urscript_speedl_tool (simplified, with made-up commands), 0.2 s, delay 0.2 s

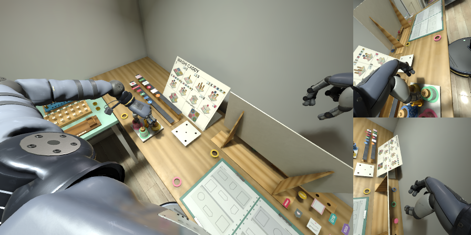R 388 285 254, 1 100 0, -8 0 100, 35, tips 15 22 124, 24 72 125, 7 71 125, -10 40 66, -22 39 60. L -164 582 415, -1 100 1, -96 -1 27, 53, tips 15 -13 125, 24 -80 125, 6 -81 126, -10 -40 66, -21 -40 59. Base. Head 30 52. Camera 728, 0 79 61, 100 0 0

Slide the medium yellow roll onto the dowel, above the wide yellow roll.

right: speedl(in_tool([0.000, 0.000, 0.000, 0.00, 0.00, 0.00]), a=5)
right: rq_move(164)
right: set_thumb([0.000, 0.000, 0.000])
right: set_index([0.000, 0.000, 0.000])
right: set_middle([0.000, 0.000, 0.000])
right: set_ring([0.000, 0.000, 0.000])
right: set_little([0.000, 0.000, 0.000])
left: speedl(in_tool([0.034, -0.264, -0.051, 0.01, -0.01, -0.59]), a=5)
left: rq_move(114)
left: set_thumb([0.000, 0.000, 0.000])
left: set_index([0.000, 0.000, 0.000])
left: set_middle([0.000, 0.000, 0.000])
left: set_ring([0.000, 0.000, 0.000])
left: set_little([0.000, 0.000, 0.000])
set_base([0.000, 0.000, 0.00])
set_head([0.00, 0.00])
